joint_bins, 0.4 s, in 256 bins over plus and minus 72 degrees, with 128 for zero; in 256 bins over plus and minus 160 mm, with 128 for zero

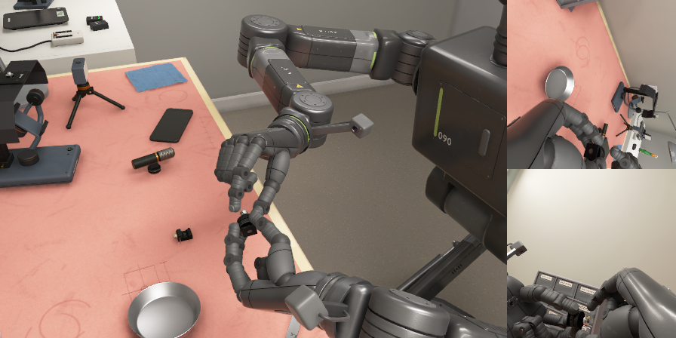R joints 106 23 -94 106 0 -49 115, 585 103 222, 59 62 -52, 60 9 79, 15, tips 15 27 124, 15 70 126, 6 44 74, -10 40 66, -21 39 60. L joints 80 47 -54 80 128 -59 86, 595 130 215, -12 -97 20, -63 23 74, 14, tips 16 -31 124, 24 -58 125, 7 -61 125, -10 -43 56, -22 -42 51. Torso joints 209. Camera 771 526 616, -34 -74 -58, -91 42 0

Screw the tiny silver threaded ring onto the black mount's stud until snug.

138 115 123 126 145 98 113 40 128 128 128 128 128 128 128 128 128 128 128 128 128 128 128 131 126 126 124 129 122 134 1 128 128 128 128 128 128 128 128 128 128 128 128 128 128 128 128
